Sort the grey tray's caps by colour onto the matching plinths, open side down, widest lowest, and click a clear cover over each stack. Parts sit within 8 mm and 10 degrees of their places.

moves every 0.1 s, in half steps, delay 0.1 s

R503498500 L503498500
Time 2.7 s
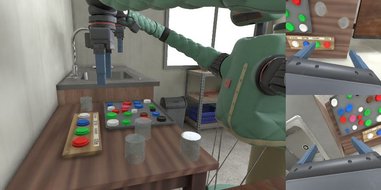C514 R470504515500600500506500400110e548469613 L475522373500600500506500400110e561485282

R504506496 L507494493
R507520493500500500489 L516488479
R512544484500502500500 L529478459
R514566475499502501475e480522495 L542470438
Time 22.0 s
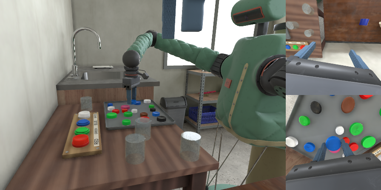C514 R487565469500600500465500406047e520478589 L512496315500600500506500400110e611498260

R434490421499476501500e446506414
R432488420499476501500e447510409
R431490419499476501500e448516408
R432494420499476501500e451518408
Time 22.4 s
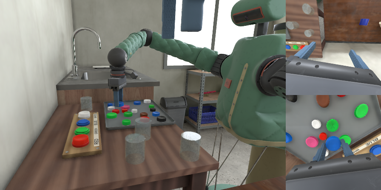C514 R472564452501600500481500402047e510478572 L513496315500600500506500400110e611498261

R431496419499476501500e454520405
R432498420500476500500e457524402
R431500419500478500500e458530397
R432502420499480501500e464530400
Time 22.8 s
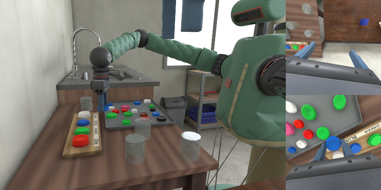C514 R457563435501600500498500400047e501481554 L512496315500600500506500400110e611498261

R437508427499482501500
R446510438500484503500
R464514457500488503500
R480514477
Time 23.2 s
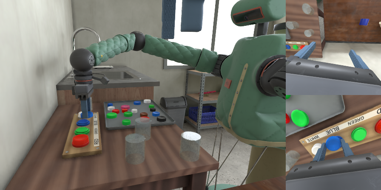C514 R445566420501600500511500401047e495486536 L512496315500600500506500400110e611498261

R493508493499498501500
hold
hold
hold
R501502501
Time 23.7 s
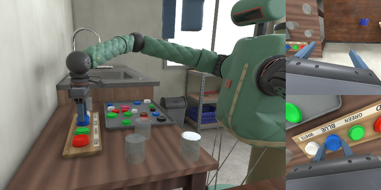C514 R443568418500600500513500401047e494488532 L513496316500600500506500400110e611497261

R501506501
R503510503
R503508503
R502504504
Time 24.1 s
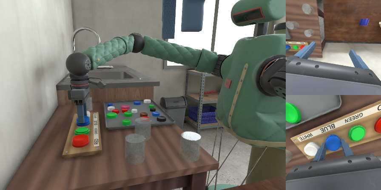C514 R443569418500600500513500401047e493489532 L513496315500600500506500400110e611498261

hold
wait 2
R501498501500500500510
hold
hold
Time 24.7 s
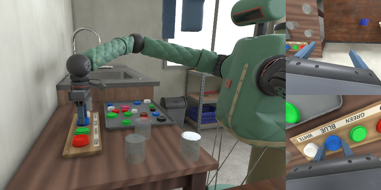C514 R443570418500600500513500401047e493489532 L513496315500600500506500400110e611498261

hold
hold
hold
R503480503
R506466505
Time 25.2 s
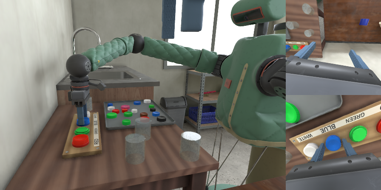C514 R443570418500600500513500401057e493489532 L513496315500600500506500400110e611498261

R518460519499494501500
R533466538499490501500
R548478560500484500500e513488555
R562490572500480500500e516492566
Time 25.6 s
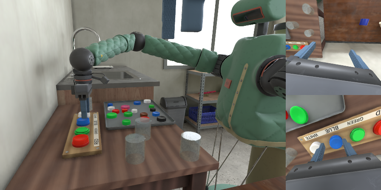C514 R446564421500600500516500401057e495486537 L513496315500600500506500400110e611498261

R568502577499478499500e519498574
R568512577500478497500e519510574
R562520572501480499500
R551526560500482500500
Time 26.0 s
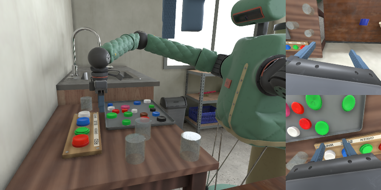C514 R459564436500600499531499405057e500483554 L513496316500600500506500400110e611498261

R535526539500488500500
R518524519
R507514507501498499500
R503504503
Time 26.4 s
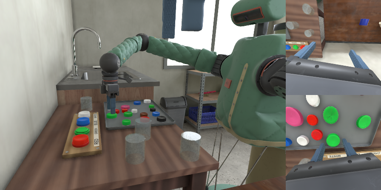C514 R466570445500600499539500408057e503486563 L513496315500600500506500400110e611498260

hold
hold
R503510503
R501522501
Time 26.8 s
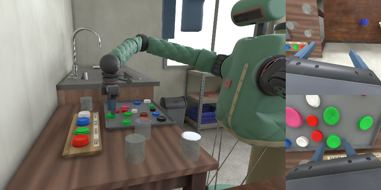C514 R467571445500600500540500408057e502487563 L513496315500600500506500400110e611498261

R501522501
R501510501
hold
hold
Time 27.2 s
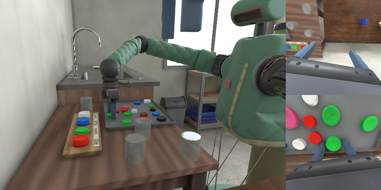C514 R467575445500600500540500408057e502489563 L512496315500600500506500400110e611498261

R501496501500500500486
hold
hold
hold
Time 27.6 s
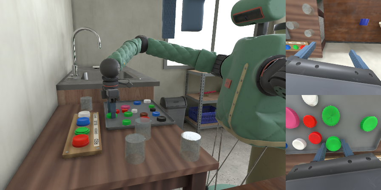C514 R467575445501600500540500408047e502489563 L513496315500600500506500400110e611498261

hold
R500498503499500501495
hold
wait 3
R504482501
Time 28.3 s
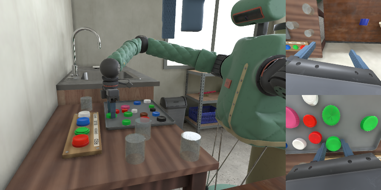C514 R466575445500600500540500408047e502489563 L513496315500600500506500400110e611498261

R501466499e499482486
R493454481500502500500e493480469
R485456457e483488447
R475464432500504500500e475496423
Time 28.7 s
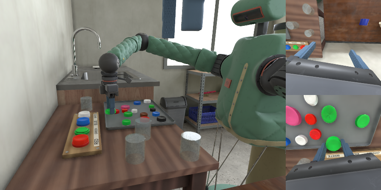C514 R466568442500600500539500408047e502485562 L513496316500600500506500400110e611497260

R466472413500504500500e469500402
R462478404500504500500e469504394
R462484401499504501500e470510390
R464490403499506501500e475516391
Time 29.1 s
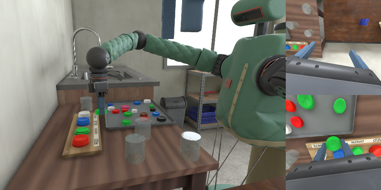C514 R458563424501600500536500407047e497484545 L512496315500600500506500400110e611498261

R464496406499506501500e479518389
R466506410499504501500
R470514422499504501500
R480520447
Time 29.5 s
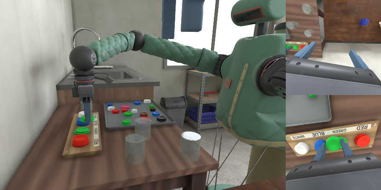C514 R450564404501600500533500406047e493486524 L513496315500600500506500400110e611497261

R490520478
R498512496
hold
hold
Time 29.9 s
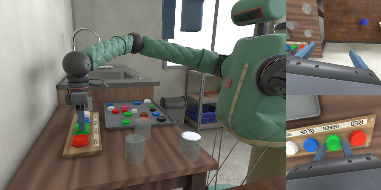C514 R448568399501600500532500405047e492489516 L512496316500600500506500400110e610497261

hold
R501502501
R501506501
R500508503
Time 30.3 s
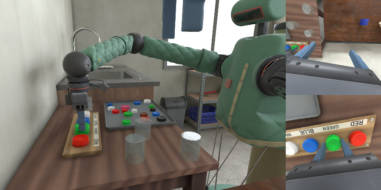C514 R448568398500600500532500405047e492490516 L513496315500600500506500400110e611497261

R500508503
R503506503
hold
hold
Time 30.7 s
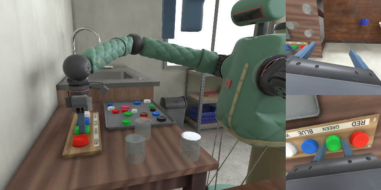C514 R448570399500600500532500405047e492491516 L513496315500600500506500400110e611497261

hold
R501496501500500500510
hold
hold
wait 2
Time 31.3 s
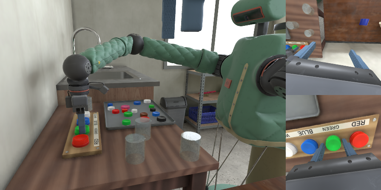C514 R448570398501600500532500405057e492491516 L513496315500600500506500400110e611497261

hold
R501482501
R503466506
R515460525
R528470550500502500500e506482538
R541476574500504500500
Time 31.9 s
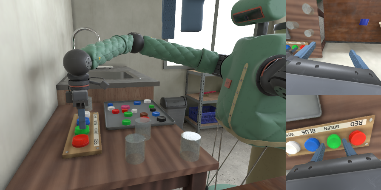C514 R449566400501600500532500405057e492488518 L512496315500600500506500400110e611497261

R550482591500504500500
R556486599500504500500
R558490600500504500497e520488591
R557494598500504500500e523490588
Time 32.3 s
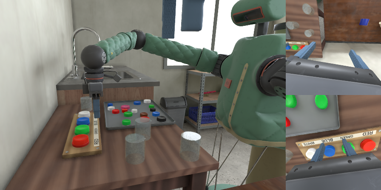C514 R459562417500600500529500404057e496483537 L513496316500600500506500400110e611497261

R556494599501506499500e526494588
R558496600501506499500e530496589
R558498600501506499500
R558498600
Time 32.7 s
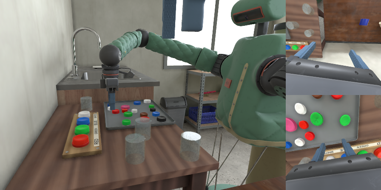C514 R470561438500600500526500403054e503480558 L513496315500600500506500400110e611497260

R558500603500506500500
R558502600500506500497e546506590
R558502600501506499500e548506587
R556500599501504499500e553510585
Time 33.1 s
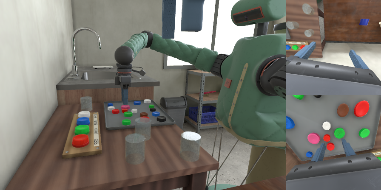C514 R483562461499600500522500402051e515480584 L513496316500600500506500400110e611498261

R555502601501504499500e557516589
R556506602500506500500e564520590
R558506600500506500500e568522589
R559508599501504499500e571528586
